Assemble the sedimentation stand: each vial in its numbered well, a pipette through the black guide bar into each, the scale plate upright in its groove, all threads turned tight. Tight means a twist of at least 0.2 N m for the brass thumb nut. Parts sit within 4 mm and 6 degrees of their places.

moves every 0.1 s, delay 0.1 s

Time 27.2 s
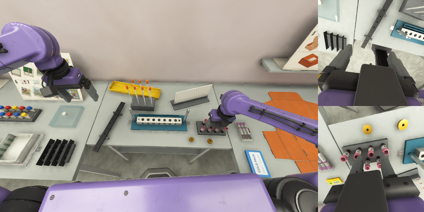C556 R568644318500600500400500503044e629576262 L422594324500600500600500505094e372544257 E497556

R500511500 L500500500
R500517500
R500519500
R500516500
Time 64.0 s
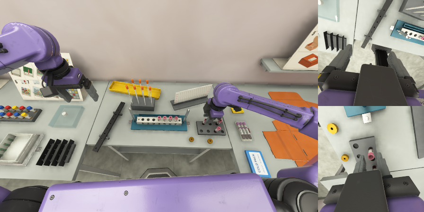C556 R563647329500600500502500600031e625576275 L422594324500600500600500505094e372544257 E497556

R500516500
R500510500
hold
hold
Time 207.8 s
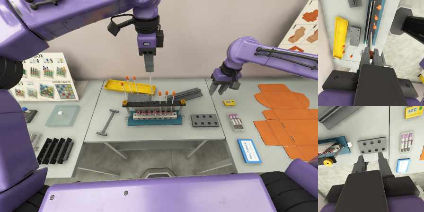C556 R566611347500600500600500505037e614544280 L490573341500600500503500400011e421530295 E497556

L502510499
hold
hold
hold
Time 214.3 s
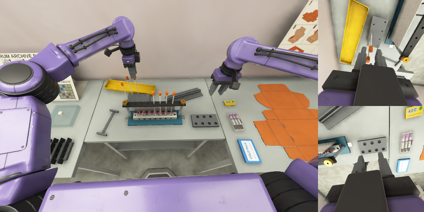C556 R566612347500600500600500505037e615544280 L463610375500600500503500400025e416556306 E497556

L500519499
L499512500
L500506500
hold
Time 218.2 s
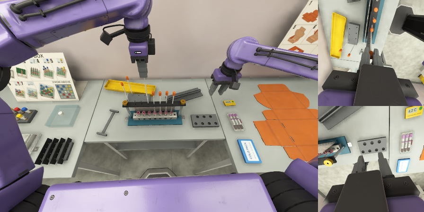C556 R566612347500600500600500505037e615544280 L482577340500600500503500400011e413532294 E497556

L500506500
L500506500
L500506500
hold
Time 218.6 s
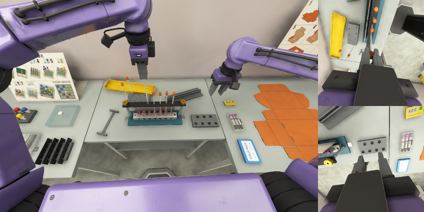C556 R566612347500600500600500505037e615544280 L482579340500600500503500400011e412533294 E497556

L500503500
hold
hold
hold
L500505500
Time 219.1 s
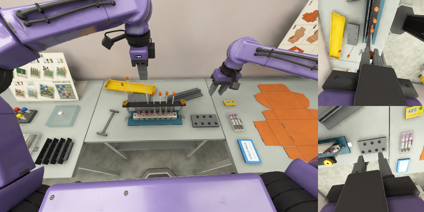C556 R566612347500600500600500505037e615544280 L482580340500600500503500400011e412533294 E497556

L500513500
L500526500
L501539500500500501500e495517509
L501547500e495521511
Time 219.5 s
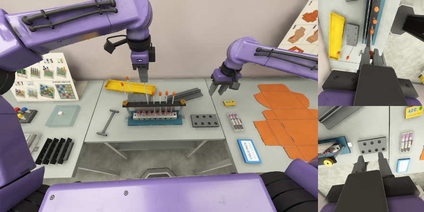C556 R566612347500600500600500505037e615544280 L482586340500600500503500400011e412536296 E497556

L501550500e495523511
L501547500e496521510
L500541500e496519508
L500532499
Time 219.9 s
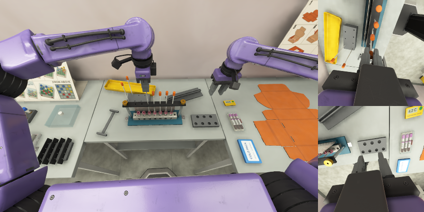C556 R566612347500600500600500505037e615544280 L483600340499600500503500400011e410542299 E497556

L500525499
L500516499
L500509500
L500504500
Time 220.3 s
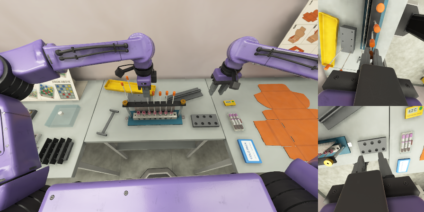C556 R566611347500600500600500505037e615544280 L483607340499600500503500400011e410545300 E497556

hold
hold
L500501500500500500509
hold
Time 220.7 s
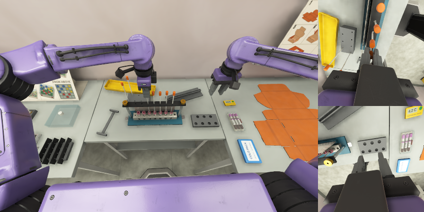C556 R566611347500600500600500505037e615544280 L483607340499600500503500400012e410545300 E497556

hold
hold
L500498500
L500493499
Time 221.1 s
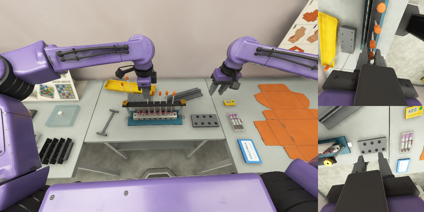C556 R566611347500600500600500505037e615544280 L483607340499600500503500400020e410545300 E497556

L499485500
L497475502
L491467507e497489493
L477470516e490494493
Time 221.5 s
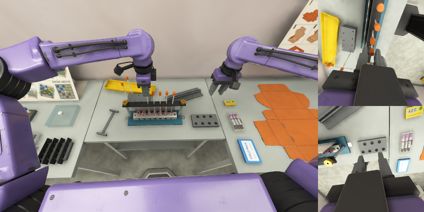C556 R566611347500600500600500505037e615544280 L482601341499600500503500400020e410542299 E497556

L462477526500500500505e483501493
L448489536e478509494
L441499541
L438507543500500500500
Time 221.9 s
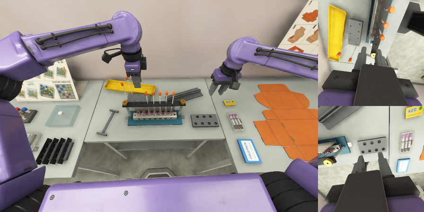C556 R566612347500600500600500505037e615544280 L469596350499600500503500400025e404544297 E497556

L440512542
L447519536
L457524529e487522501
L471527519
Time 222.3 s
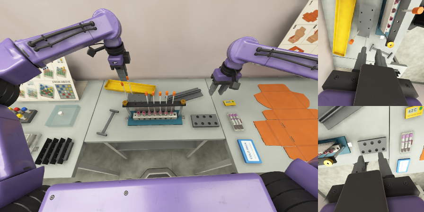C556 R566612347500600500600500505037e615544280 L452601362500600500503500400025e400549297 E497556

L483526511501500500500
L493519505
hold
L500505500
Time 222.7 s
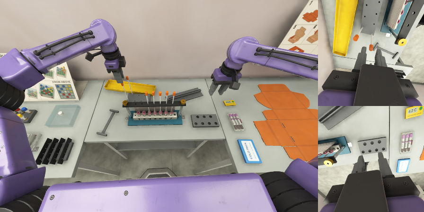C556 R566612347500600500600500505037e615544280 L448607364500600500503500400025e398553297 E497556

hold
hold
hold
hold
hold
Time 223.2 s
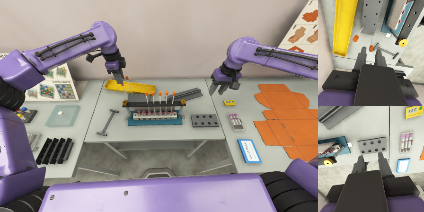C556 R566612347500600500600500505037e615544280 L448608364500600500503500400025e398554297 E497556

L500506498
L500512497
L500520497
L500522498
L500519500
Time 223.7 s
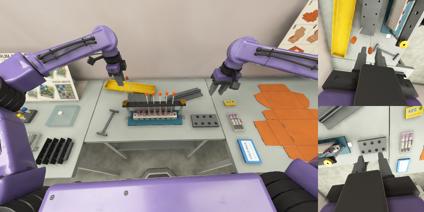C556 R566612347500600500600500505037e615544280 L448612364500600500503500400025e397555297 E497556

L500512500
L500506500
hold
hold
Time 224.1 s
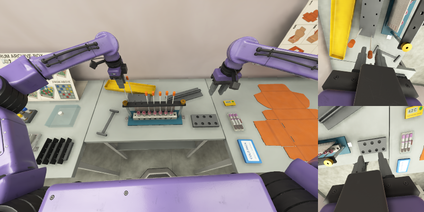C556 R566612347500600500600500505037e615544280 L448616364500600500503500400025e397557297 E497556

L500500499500501500483
hold
L500500500
hold
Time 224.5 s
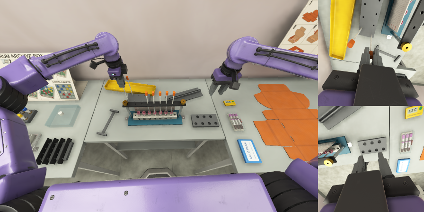C556 R566612347500600500600500505037e615544280 L448616364500600500502500400011e397557297 E497556

L500499500
L500493500
L500485500
L500469500e502489498
L501454499e504483497
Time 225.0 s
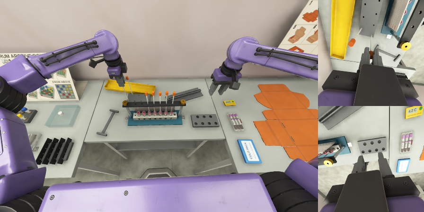C556 R566612347500600500600500505037e615544280 L448612364500600500502500400011e397555297 E497556

L507442493e507476496
L515436486e509470493
L526438477
L534441469
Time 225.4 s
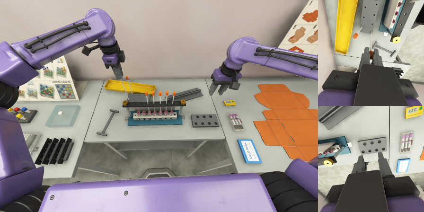C556 R566612347500600500600500505037e615544280 L451594361500600501502501400011e399547295 E497556

L541446463
L544449460
L543455461e518470490
L540462463
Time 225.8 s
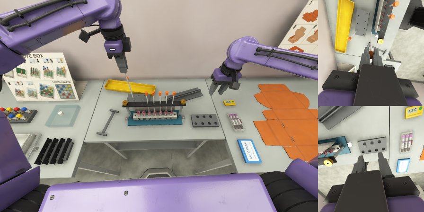C556 R566612347500600500600500505037e615544280 L464578349500600501502501400011e404536292 E497556

L535477468
L528491475
L518505483
L510513491
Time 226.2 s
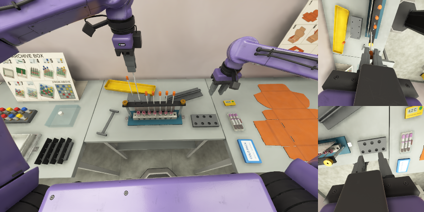C556 R566611347500600500600500505037e614544280 L474572341499600501502501400011e408531290 E497556

L504513496
hold
hold
hold
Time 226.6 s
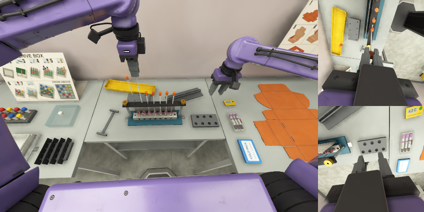C556 R566611347500600500600500505037e615544280 L475576340500600500502500400011e408532291 E497556

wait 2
L499501500
L498502500
L498504500
L498505500
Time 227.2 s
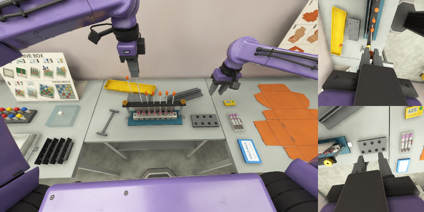C556 R566611347500600500600500505037e615544280 L475576340500600500502500400011e407532291 E497556

L499506500
L500506500
L500506500
L500506500
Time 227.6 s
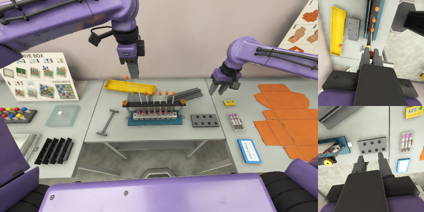C556 R566611347500600500600500505037e615544280 L474578340500600500502500400011e407533291 E497556

hold
hold
hold
hold
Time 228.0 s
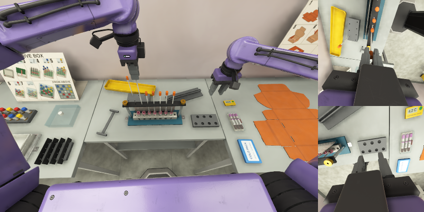C556 R566611347500600500600500505037e615544280 L474579340500600500502500400011e407533291 E497556

L500506500
L500513500e497508505
L501527500e495514507
L501539499e494518510
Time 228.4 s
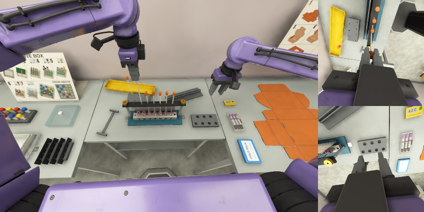C556 R566612347500600500600500505037e615544280 L474582340500600500502500400011e406535292 E497556

L501547500500500501500e495521511
L501550499
L501547499
L501541499
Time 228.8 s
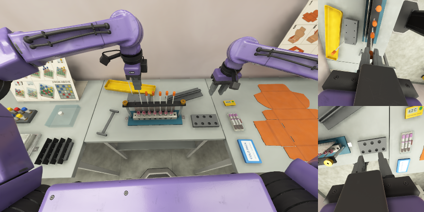C556 R566612347500600500600500505037e615544280 L475597340499600500502500400011e404541295 E497556

L500532499
L500524500
L500516500
L500509500
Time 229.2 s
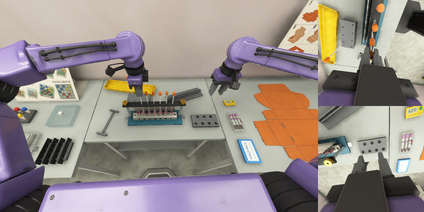C556 R566612347500600500600500505037e615544280 L475606340499600500502500400011e404544297 E497556

hold
hold
hold
L500500500500500500510
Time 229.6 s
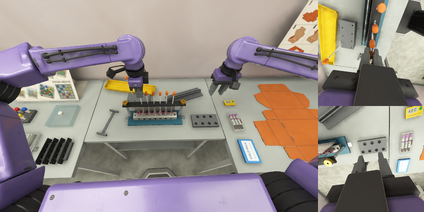C556 R566612347500600500600500505037e615544280 L475607340499600500502501400011e404545297 E497556

L500500500500500500509
hold
hold
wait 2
L500499500
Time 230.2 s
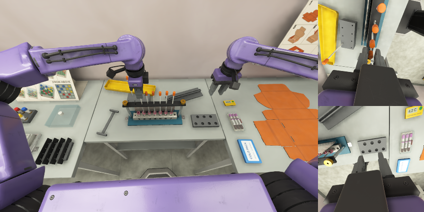C556 R566612347500600500600500505037e615544280 L475607340499600500502500400020e404545297 E497556

L500494500
L499486500e500497498
L498475503e501493497
L494468509e501491496
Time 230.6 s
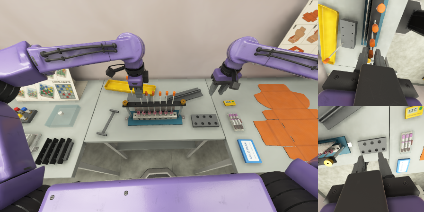C556 R566611347500600500600500505037e615544280 L475604340499600500502500400020e404544296 E497556

L486470524e502494498
L476478539500499499505e503501502
L468489553e504509507
L463499560e507514511
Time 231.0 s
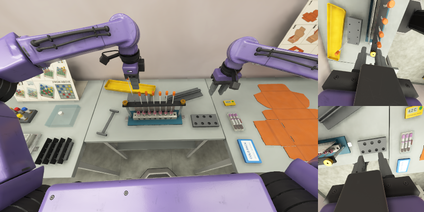C556 R566611347500600501600500505037e614544280 L469596350499600500503500400025e404543297 E497556

L461507563500500500500e511518514
L462512562500500500500e514522516
L466519554
L472525544
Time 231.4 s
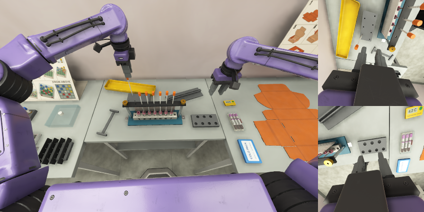C556 R566611347500600500600500505037e615544280 L458598368500600499503499400025e408549301 E497556

L481529529
L489527517
L496520507
L499512503
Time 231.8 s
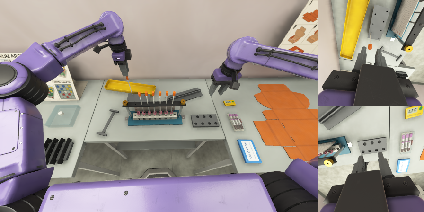C556 R566612347500600500600500505037e615544280 L453606375500600499503499400025e410554303 E497556

hold
L500502500
hold
hold
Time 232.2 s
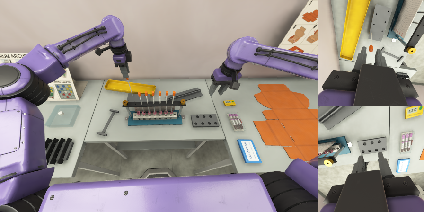C556 R566612347500600500600500505037e615544280 L453608376500600500503500400025e410555304 E497556

hold
L500506498
L500512497
L500520497
L500523498
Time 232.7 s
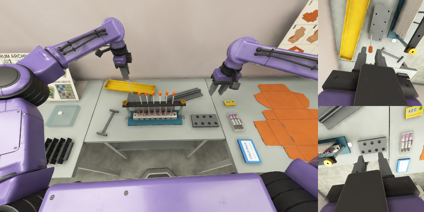C556 R566612347500600500600500505037e615544280 L453611375500600500503500400025e409556304 E497556

L500519499
L499513500
hold
hold
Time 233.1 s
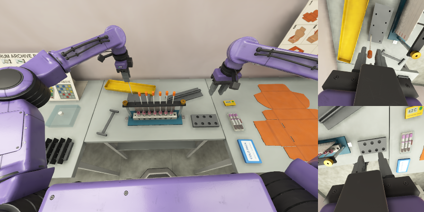C556 R566612347500600500600500505037e615544280 L453616375500600500503500400025e409558304 E497556

hold
L500500500500500500483
hold
hold
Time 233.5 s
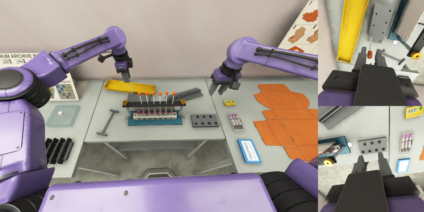C556 R566612347500600500600500505037e615544280 L453616375500600500503500400011e409558304 E497556

hold
L500499500
L500494500
L500486500e499498498
L500471500
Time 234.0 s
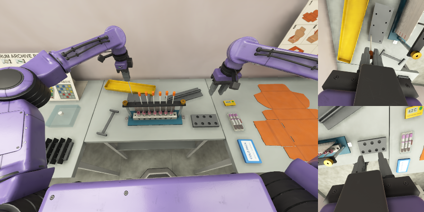C556 R566612347500600500600500505037e615544280 L453614375500600500503500400011e409557304 E497556

L500458498
L503446493
L506441485
L511441473e496470487
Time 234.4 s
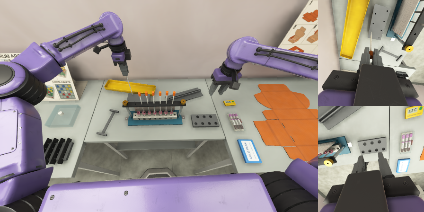C556 R566612347500600500600500505037e615544280 L453600374500600500503500400011e410551302 E497556

L514444462
L517449453
L519452448
L520456446
